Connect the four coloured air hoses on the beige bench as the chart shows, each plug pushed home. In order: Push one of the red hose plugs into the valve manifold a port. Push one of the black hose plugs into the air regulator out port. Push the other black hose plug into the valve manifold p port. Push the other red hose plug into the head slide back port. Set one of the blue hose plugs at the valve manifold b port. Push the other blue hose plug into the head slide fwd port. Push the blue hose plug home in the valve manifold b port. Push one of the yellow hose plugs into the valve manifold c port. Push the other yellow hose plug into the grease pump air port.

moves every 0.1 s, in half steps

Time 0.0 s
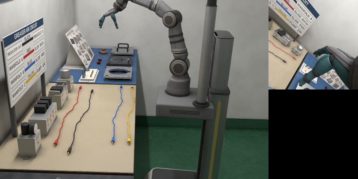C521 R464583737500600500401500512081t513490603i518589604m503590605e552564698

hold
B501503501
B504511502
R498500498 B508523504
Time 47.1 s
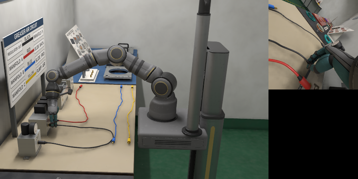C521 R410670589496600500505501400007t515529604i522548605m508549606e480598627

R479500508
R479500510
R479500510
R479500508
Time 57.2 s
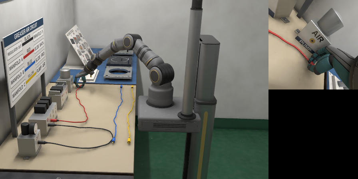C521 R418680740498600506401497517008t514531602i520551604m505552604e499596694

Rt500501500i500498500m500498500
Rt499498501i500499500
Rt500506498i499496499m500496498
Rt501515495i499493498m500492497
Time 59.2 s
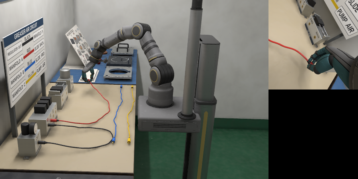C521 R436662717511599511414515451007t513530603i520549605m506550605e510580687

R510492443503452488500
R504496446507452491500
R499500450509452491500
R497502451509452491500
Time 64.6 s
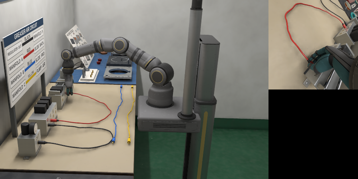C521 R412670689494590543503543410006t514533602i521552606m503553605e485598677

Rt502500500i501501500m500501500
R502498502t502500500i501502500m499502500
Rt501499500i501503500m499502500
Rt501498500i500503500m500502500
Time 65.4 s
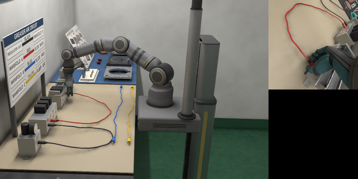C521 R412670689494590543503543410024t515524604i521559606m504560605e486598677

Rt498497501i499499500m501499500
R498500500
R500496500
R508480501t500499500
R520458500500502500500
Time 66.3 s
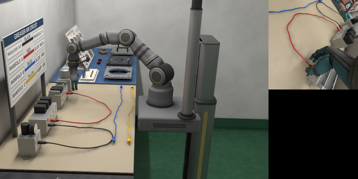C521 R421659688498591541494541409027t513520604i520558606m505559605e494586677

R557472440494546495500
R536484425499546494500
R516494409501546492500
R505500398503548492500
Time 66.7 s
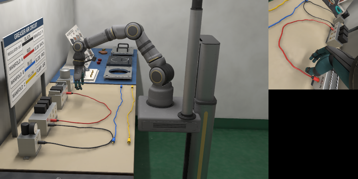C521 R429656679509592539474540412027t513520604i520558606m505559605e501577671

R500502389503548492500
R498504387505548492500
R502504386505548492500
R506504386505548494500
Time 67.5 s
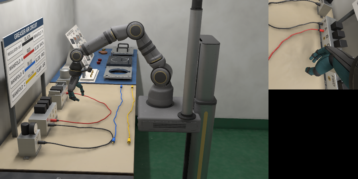C521 R433657639537588530434548442027t513520604i520558606m505559605e502573655

R550504391495542512500
R557502393490540521500
R565502396489538525500
R571502401489536525500
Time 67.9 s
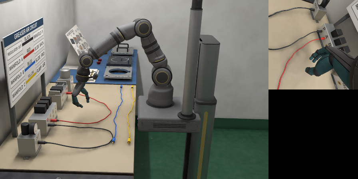C521 R442658620535592518418539458027t513520604i520558606m505559605e511568649

R572502405489532525500
R574502411490530523500
R573502415490528523500
R573502421490528521500
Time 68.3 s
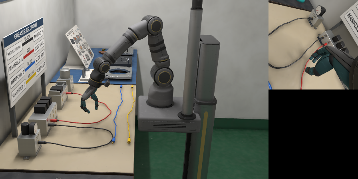C521 R452658606525596509408526470027t513520604i520558606m505559605e522564645

R570502423490528521500
R568504425492526519500
R566504429492526519500
R564502430492524517500
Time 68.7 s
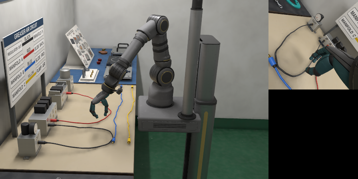C521 R465659591513599501402513485027t513520604i520558606m505559605e528563643

R561502434492524517500
R557502436492524517500
R555502437492522517500
R550502443492520515500
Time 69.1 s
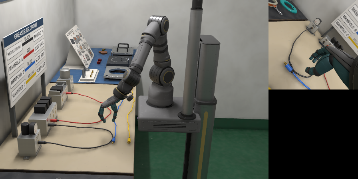C521 R474660581504600496400504497027t513520604i520558606m505559605e528563640

R536500462
hold
R505500494498502502500
R500500500
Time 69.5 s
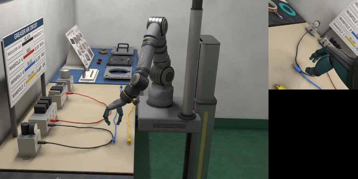C521 R480660575498600493400498504027t513520604i520558606m505559605e527564637

hold
hold
R500528502500506500500
R500554502500510500500
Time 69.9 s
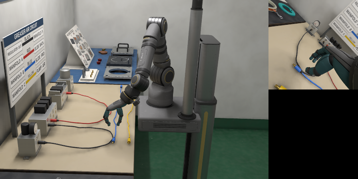C521 R480661575497600493400498504027t513520604i520558606m505559605e527564637

R502574502500512500500
R502574502500510500500
R500564502500508500500
R502554502
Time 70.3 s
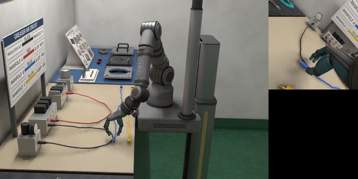C521 R480674575497600494401498511027t513520604i520558606m505559605e520568629

R506536501
R512520501
R518506500
R522500500
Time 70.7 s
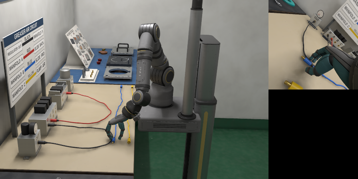C521 R482678575497600494401498512027t513520604i520558606m505559605e518570626

R524500499
R524500499
R518504500
R508508501t500503500i500498500m500497500
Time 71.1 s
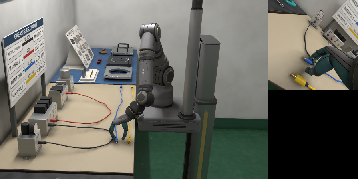C521 R486678574497600493401498512027t513520604i520558606m505559605e519570625

R498512502i500497500m500499500
R492514503t500507499i499495499m500497499
Rt500508498i499494499m500496499
Rt500509498i499495499m500496499
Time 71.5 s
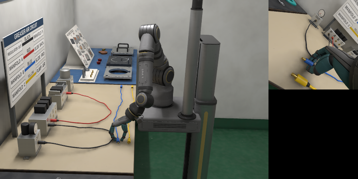C521 R485680574497600493401498511015t513526603i519553605m505555604e518571624

Rt501508498i500496499m500496499
R498502502t501507498i500496499m500496499
Rt500501500i500499499m500499500
Rt500499501i500499500m500500501
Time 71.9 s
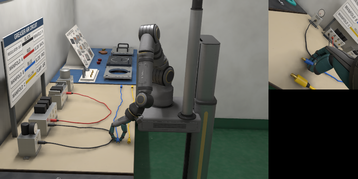C521 R485680574497600494401498512011t513529603i520552605m505553604e518571624

Rt500503499i500497499m500499500
Rt501510497i499493498m500496499
R500492502500502498500t501511496i499492498m500495498
R500474502500506498500t501513496i499492498m500494498
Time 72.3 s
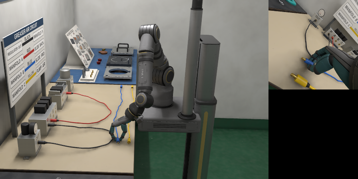C521 R485680574497600494401498512009t513530603i520551605m505552604e518571624

R493454505498512498500t501514495i499491497m500494498
R483440512498520498500t501511497i499493498m500495499
R467440523498528496500t501511496
R450448535499538494500
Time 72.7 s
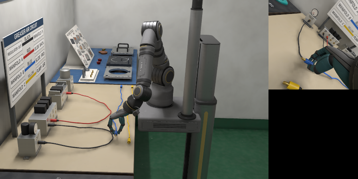C521 R482671576498600493403500524009t513530603i520550605m505552605e521568629

R439456546497544492500t502512496i498491498m499494498
R430462551497546492500
R428466553497546492500
R428470553497548492500
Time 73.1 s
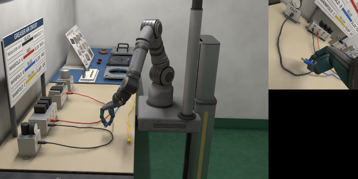C521 R471664584501600491412505548009t513529603i520550606m505551605e520567633

R428474553497548492500
R430480553499548492500
R434486551497548494500
R441492548497546494500
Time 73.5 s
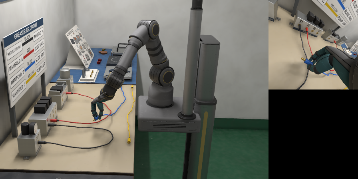C521 R460661592503599489430510570009t513529604i520550606m505551605e517568634

R449496545494546495500
R453500541492546495500
R456504540492548497500
R456506540492548497500
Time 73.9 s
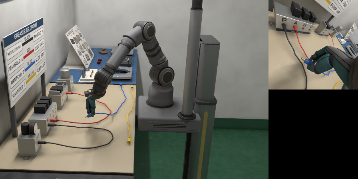C521 R453661598502599485448514584009t513529604i520550606m505551605e512569634

R455510542492548497500t502515495i499491496
R458512540492548497500
R458514540492548495500
R460514540492548495500t502516494i498490496m500493497
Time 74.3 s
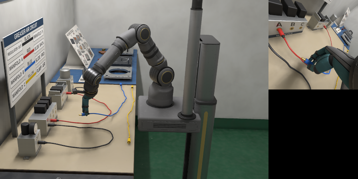C521 R445663605499598480477519595008t513530604i520550605m505551605e506572634

R460514538492546497500t502518492i498489495m500492496
R462516534492546497500t502519491i498488495
R459520530492544497500t502519492
R449526525492542497500e449538505
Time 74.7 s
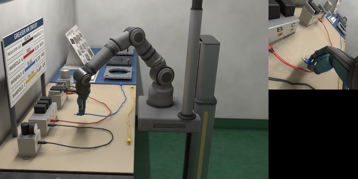C521 R438666610495597476503524597008t513530603i521550605m505551604e500576634

R440528520494532499500
R434524513496522500500
R435514507
R439506504
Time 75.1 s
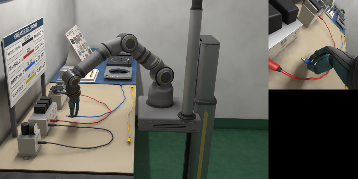C521 R427670612493597475515526595008t513530603i521549605m505551604e492584634

R445502502498502502500
R453500503
R464500502t503517493i497490496m500494497
Rt502513495i497492497m500495498
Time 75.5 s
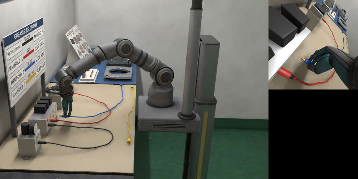C521 R420670613493596474516526595008t513530603i521549605m505551604e487590633

hold
R498498502
Rm500495498
hold
R498498502500502500500
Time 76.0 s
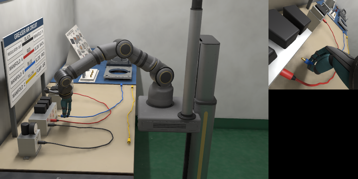C521 R419670613492596474516527595008t513530603i519550605m505551604e486591633

R488498499500508498500
R478498496500514498500
R474500495500514498500
R476500497
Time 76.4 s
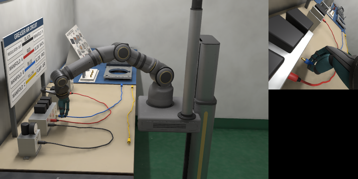C521 R416670612492596475522526594008t513530603i519550605m505551604e484595632

R482498500
R484498500
R486498503
R486500501
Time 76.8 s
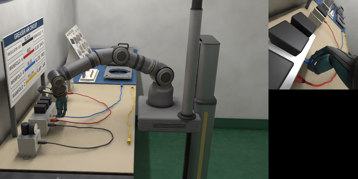C521 R413670612492596475523526594008t513530603i519550605m505551604e482598631

R484498500
R486498501
R488498501t503515495i499490497m500494498
R490498501t503517493i499489496m500493497
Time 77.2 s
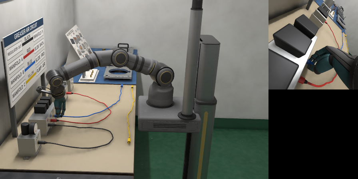C521 R411670612492597475523526594008t513530603i520551605m505551605e481601630

Rt503519492i498487495m500492496
Rm500491496
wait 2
R492498501t504523490i498485494m499489495
R488498499t504524489i498484494
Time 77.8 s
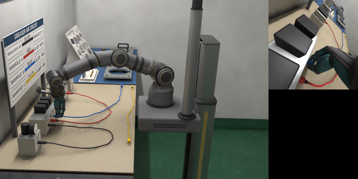C521 R411670612492597475523526594008t513531603i520551605m506551605e481601630

R482496498i497484493
R480496496
R476498495i497483493m500487494
R476498495t504523489i500484494m500487494
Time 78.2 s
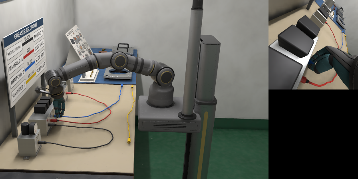C521 R410670611492597475524526594008t512532603i517552606m505553605e480605629

R477498494
R481496492
R482496496
R482498498
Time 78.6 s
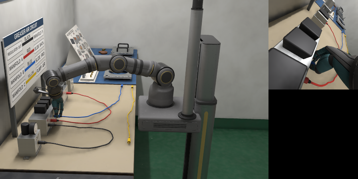C521 R409670611493597476524525594007t507535602i521553606m506555606e479608628

R484498500
hold
hold
hold
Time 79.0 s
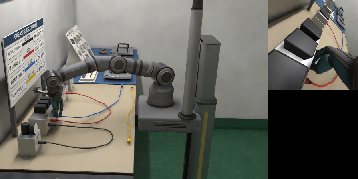C521 R408670611492597476524526594007t506535602i521553606m506555606e479608629

R496498500
R504500500
R508500501
Rt506515493i497487495m499488495
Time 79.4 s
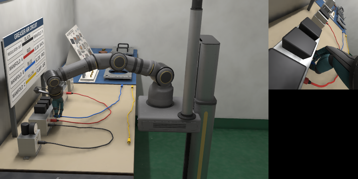C521 R409670611491597475523526594007t508534602i522552606m506555606e480605629

Rt501506498i498496499m499496499
Rt499500500i500501500m500501500
Rt499499500i500502500m500502500
Rt500499500i500502500m500502500
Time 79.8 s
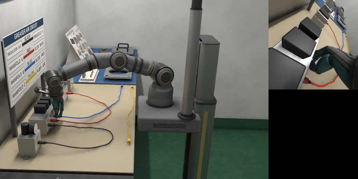C521 R409670611491596475523526594011t507533602i522555606m506557606e480604629

Rt500498500i500502500m500502500
Rt501493500i499506499m500504499
Rt503490501m499505499
Rt504491502i499503499m499503499
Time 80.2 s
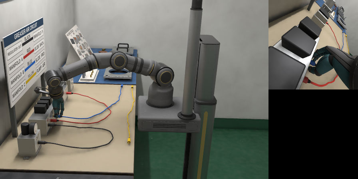C521 R409670611491596475523526594023t508525603i521560605m506562605e480604629

Rt504494502i499500500m499500500
Rt503496501m500497500
Ri499499500m500496500
R500496502
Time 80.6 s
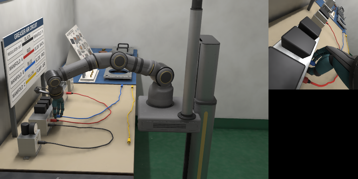C521 R409670611491596475523526594027t512521604i520560605m505560605e480604629

R508478501t501499500i500499500
R522456500500502498500
R548438499502510498500
R574434504504520498500
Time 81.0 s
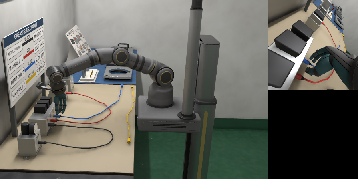C521 R414663611491597476526526593026t513520604i520559605m505559605e482599630

R592442522506530499500
R598454546508536497500
R590470580508540497500
R577484605509542495500
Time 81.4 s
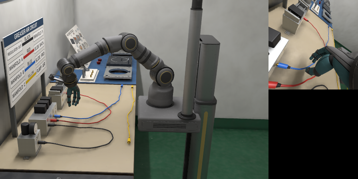C521 R429656619487598482544522587026t513520604i520559605m505558605e492583634

R568494622507542495500e541448553
R561500627507540493500
R557502631507538493500
R556502633507538495500
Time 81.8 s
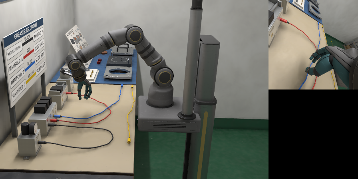C521 R439656640487598488563517576026t513520604i520559605m505558605e499575642

R554502632507538495500
R555502630507538495500
R555504628507538495500
R555504628507538495500
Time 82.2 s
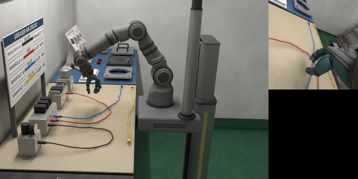C521 R448657661487599495579513560026t513520604i520559605m505558605e504571648

R555504630507536495500
R555504630507536495500
R553504628507534495500
R551504624505532494500
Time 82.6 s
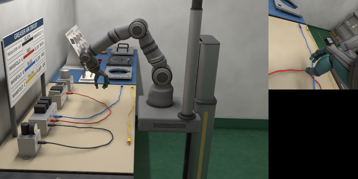C521 R457657683490599500590509543026t513520604i520559605m505558605e506570653

R550504622505528492500
R550504620503528492500
R548504616503526494500
R547502611503526494500
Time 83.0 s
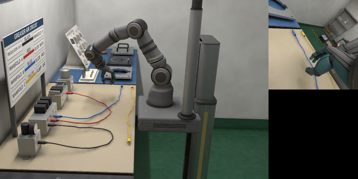C521 R465658703494600503596505529026t513520604i520559605m505558605e504571659

R545504607502526496500
R543504605503524494500e485520547
R541504603502524496500
R540504599502522496500
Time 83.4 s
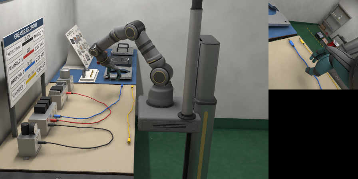C521 R473659720497600504599502515026t513520604i520559605m505558605e502575666

R538502595502522496500
R537504590502520496500
R535504586502520496500
R534504582504520496500
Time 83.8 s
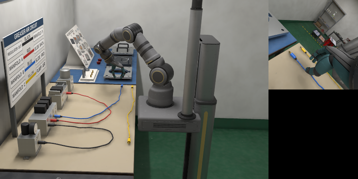C521 R479660735500600505600500503026t513520604i520559605m505558605e499580674

R532502578502518496500
R529502571502516496500
R521502550502512498500
R511500527502506498500
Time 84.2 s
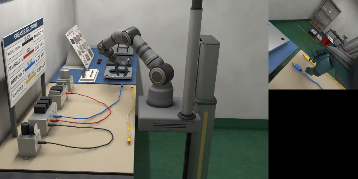C521 R483660746502600506600498494026t513520604i520559605m505558605e497586681

hold
hold
R500500500
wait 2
R500526500t500502500i500498500m500498500
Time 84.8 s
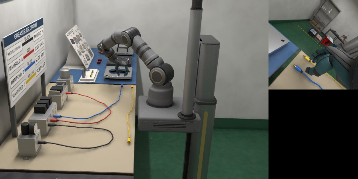C521 R484660747503600507600498493026t513520604i520559605m505558605e497586682

R498552498t500505499i499497499m500497499
R500570498t500501500i500498500m500499500
R498572498t500505499i500497499m500497499
R500566500t501512497i499494499m500494498
